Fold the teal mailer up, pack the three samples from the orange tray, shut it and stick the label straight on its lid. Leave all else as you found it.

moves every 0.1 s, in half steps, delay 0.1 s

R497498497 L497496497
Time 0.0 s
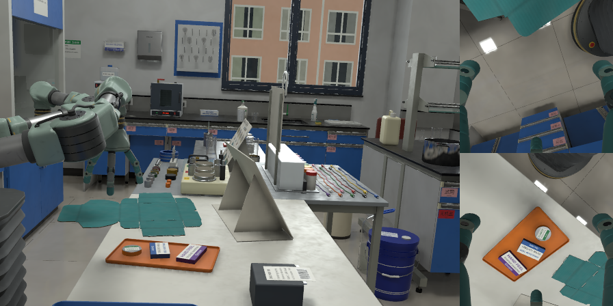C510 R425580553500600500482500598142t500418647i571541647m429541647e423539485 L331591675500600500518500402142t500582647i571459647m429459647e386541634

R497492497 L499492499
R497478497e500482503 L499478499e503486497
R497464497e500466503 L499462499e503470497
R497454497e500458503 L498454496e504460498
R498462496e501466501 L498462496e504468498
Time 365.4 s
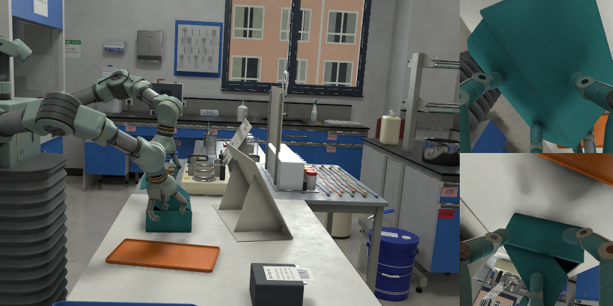C510 R457613605515581557405497530074t500455646i539522647m461523646e395533536 L441596645485599498598516513090t500553647i546473647m454473647e397519691

hold
R497514506
R496528510e510538501 Lm501500500
R493542513e513544504 Li500501500
R493540513
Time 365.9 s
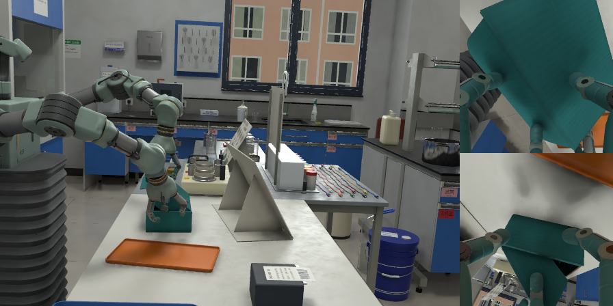C510 R456616606515581557404497529074t500455646i539522647m461523646e396537536 L441596645485599498598516513090t500553647i546473647m454473647e397520691

R495528509
R496512507
hold
hold
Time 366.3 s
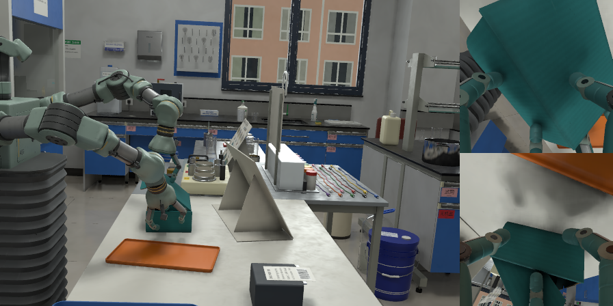C510 R456621607515581557405497530073t500455646i539522647m462522646e397539536 L441596645484599498598516513090t500553647i546473647m454473647e397519691

hold
R497498503
R497504503m499501500
R497510503
R497514503
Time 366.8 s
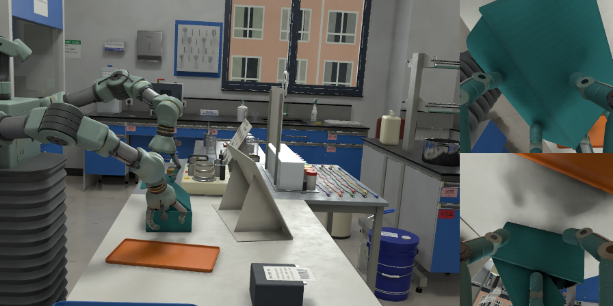C510 R456621608515581557405497530073t500455646i539522647m462522646e397540537 L441596645485599498598516513090t500553647i546473647m454473647e397519691

R496512502m499500501
R496514502
R497514503m503500501 Li499501500
R497516503m505500500
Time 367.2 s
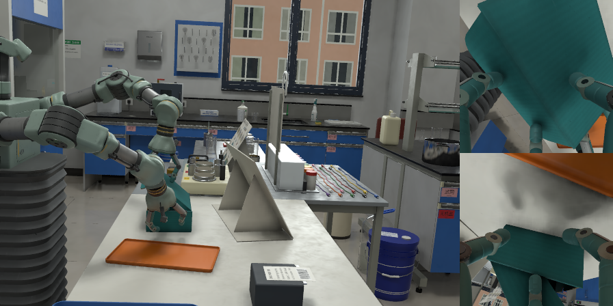C510 R456623607515580558405497530077t500455646i539522647m456523647e397542536 L441596645485599498598516513090t500553647i546474647m454473647e397520691

Rm507499500
R496512504m508499500
Rm510498500
Rm511498500
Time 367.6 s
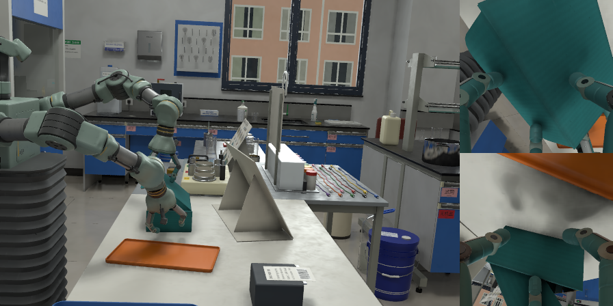C510 R456623607516580558405497530078t500455646i539522647m455524646e397542536 L441596645485599498598516513090t500553647i546474647m454473647e397520691

Rm513498500
Rm514498500
Rm515497500
R497514503m516497500 Li499500500
R496518502m516497500
R496520502m517497500
R496520502m518496500
R496520502m520496499
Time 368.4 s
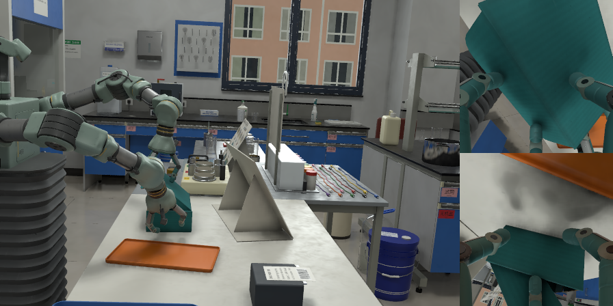C510 R456623608516579559405497530077t500455646i539522647m455524647e397543536 L441596645485599498598516513090t500553647i546473647m454473647e397520691

R496522502m521496499
Rm522495499
Rm523495498
Rm524494498
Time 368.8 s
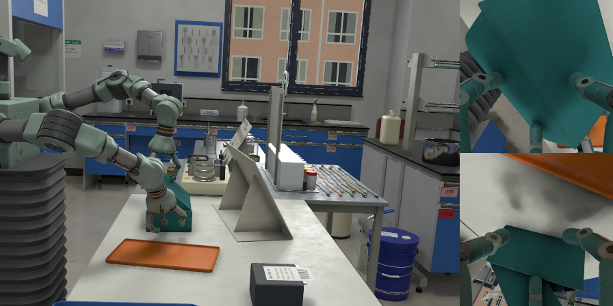C510 R456623608516579560405496530077t500455646i539522647m455524647e397544536 L441596645485599498598515513090t500553647i546473647m454473647e397520691

Rm525494498
Rm526494498
Rm526494497 Li500501500
Rm527493497
Rm528493497 L500500503500500497500t500499500i499501500m501501500
Rm528493496 L496508504503500486500t500495500i494504500m505504500
Rm529493496 L492518506504500473500t500493500i492505500m508505500
L492522506504500465500t500492499i489506499m511507499
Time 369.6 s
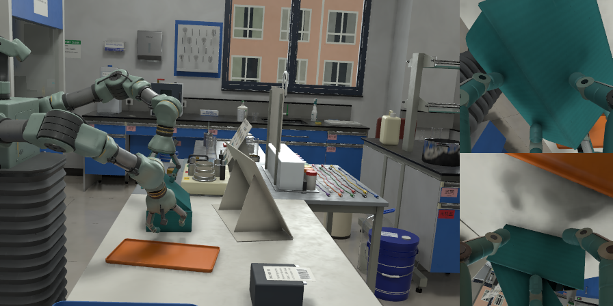C510 R456623608516579560405496530076t500455646i539522647m457524647e397544536 L441597645489599499599511513085t500551647i543475647m456474647e397518692

Rm530492495 L493520504502500463500t500494499m508505499
Rm530492495 L496518502504500467500t500494499i494504499m507505499
Rm530492495 L499516501502500472500t500491499i493505498m508505499
Rm531492495 L500516503502500477500
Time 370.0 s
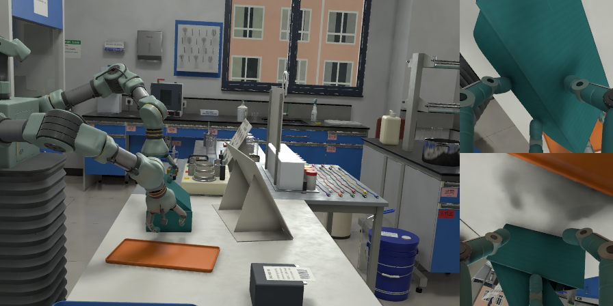C510 R456623608516579560405496530076t500455646i539522647m458523647e397544536 L440600645510600501599490513069t500545646i535479646m464478646e394513695

Rm531492494 L500516503502500480500e499498504
L500518503502500483500m503503499e502506504
Rm532492494 L499522501502500483500e504512504
R496524499 L499526501501500484500t500497499e507514504
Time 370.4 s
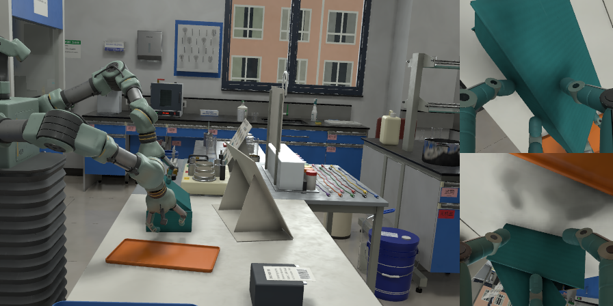C510 R456623608516578560405496530075t500455646i539522647m459523647e397544536 L440603646522597503597478513060t500540645i531481644m468480645e394512696

Rm532492493 L499526501501500487500m502503499e509516503
Rm532492493 L501520501500500492500e507514501
Rm532492493 Le506512500
hold
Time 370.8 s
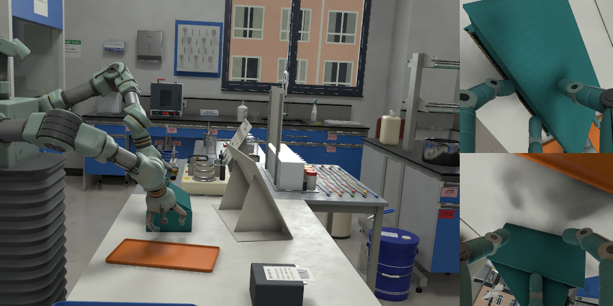C510 R456623608516578560405496530075t500455646i539522647m460523647e397544536 L440606645530595503595470512058t500537644i531480644m469480645e394513697

hold
R496524496m532492492
Rm533492492 L501506501500500500500
L500514503503500494500e506512497
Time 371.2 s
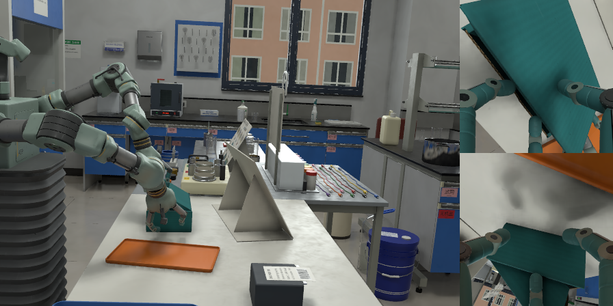C510 R456623608516578560405496530074t500455646i539522647m460523647e397544536 L440606645530595503594470512057t500537644i531481644m469480645e394514697

L496524502503500489500e508516497
L493530502503500489500
L490530502
L486526500499498507500
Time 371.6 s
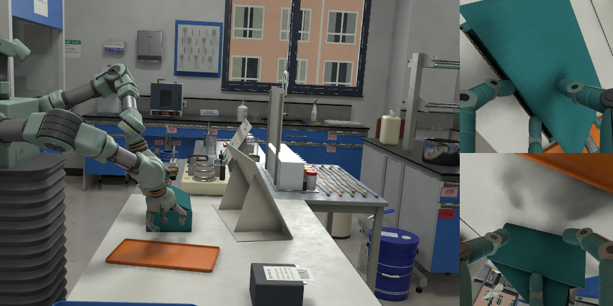C510 R456623608516579560405496530074t500455646i539522647m460523647e397544536 L439609645536593504592464512057t500537644i531480644m469480645e395515696

L483522500498498520500
Rm534492491 L489514500498498520500
R496524496
L496502502500500506500i499501499m501501499
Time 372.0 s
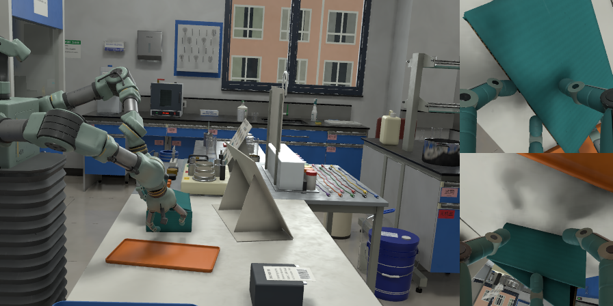C510 R456623609516579560405496530074t500455646i539522647m461523646e397544536 L437613645528596503595472513056t500539645i530482644m470482645e396518697

Rm533491492
Lt500497499
R494522494 Li500500499
R494518494m532490492
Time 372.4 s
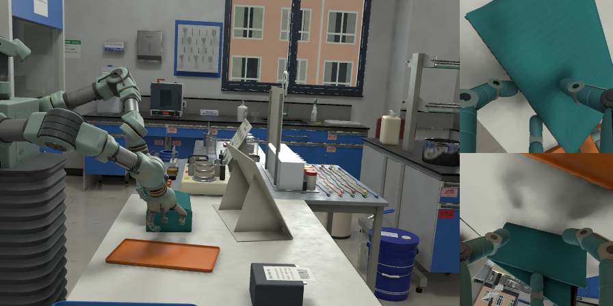C510 R456622609516579560405496530074t500455646i539522647m461523646e397543536 L437613645528596503595472513054t500539644i529483643m471483644e396518697

R494516497 Lt500497499i500500499
Lm500501499
Lt500497499
R496518493
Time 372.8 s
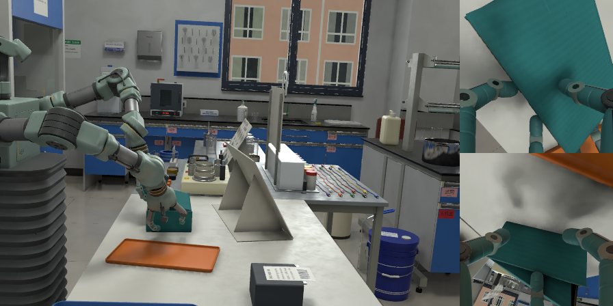C510 R456622609516579559405496530072t500455646i539522647m464522647e397543536 L437613645527596503595472513054t500539644i529483642m471484643e396518697

Rm529491492
Lt500497499
R499498501500500500500m528492492
Rm528492493
R499500499m525492493 L500498500t500497499i499501499m500500499
Rm520493494 Lt500497499i498501499m502501499
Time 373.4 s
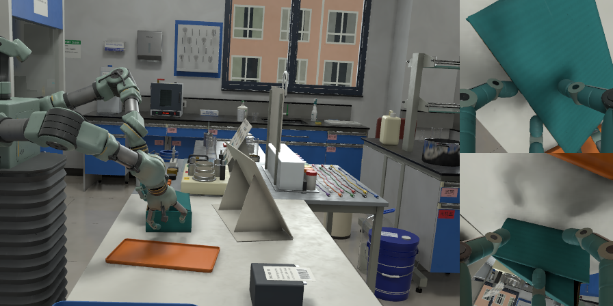C510 R457621610515578561405496530068t500455646i539522647m471522646e397543536 L437613645527596503595473513053t500538643i529483642m471483643e396518697

Rm517493494 L499498501t500496499i497502499m503502499
R496506496494500500500m516494494 L496502502500500503500t500496498i497502498m503502498
R494506494489500500500m514494495 L490510499499500516500
R493500496484500499500m512494495 L487518496496500530500t500496498m503502498
R493488496m511494496 L484524496495500543500t500494497i499501498m502502498
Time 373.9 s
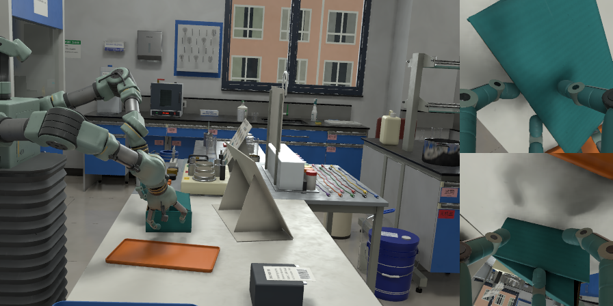C510 R456621610515579560405496530068t500455646i539522647m470522646e397542536 L437613645525597503596474513049t500537642i526485640m473484641e396518697

R496474490m509495497 L487522499494500541500
R502454469m505497498 L492512500495500528500
R504450465m499499500 L494506500497500514500i499500499m500500499
R501464473m488503503 L494500500t500499499m500500498
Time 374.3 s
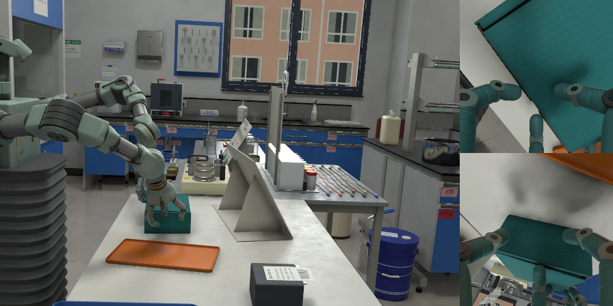C510 R457617606516582555405498530062t500455646i539522647m478517643e395535536 L434617644502600500599498513043t500532639i525486638m475486639e399526698

Rm485505503 Li499500498m501500498
Rm486505502 Lt500499498i499501498m501500498
Lt500499498i499501497m501501498
L497498503t500498496i497502492m504502492
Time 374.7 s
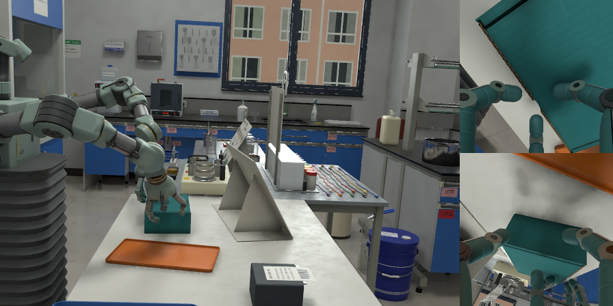C510 R457614604516582555405498530072t500455646i539522647m464521646e395535535 L434617644501600500599499513040t500531637i523486636m476486637e399526698

R497494500 Lt500502496i505497497m496498496
R500472477501500499500e491512480 L497496503t500502497
R505446452503500500500
R505448452
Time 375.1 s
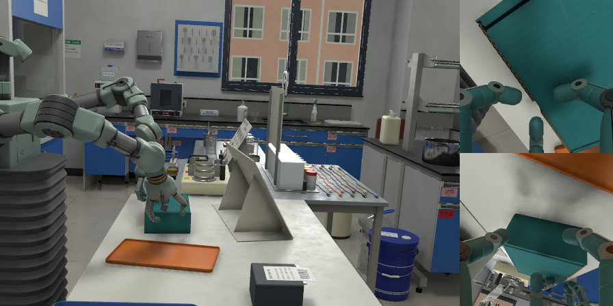C510 R457611602516582555405498530073t500455646i539522647m461522646e393535532 L434617645501600500599499513045t500532633i526485632m474485632e399526698

R501468470
hold
R499496501
L499498504
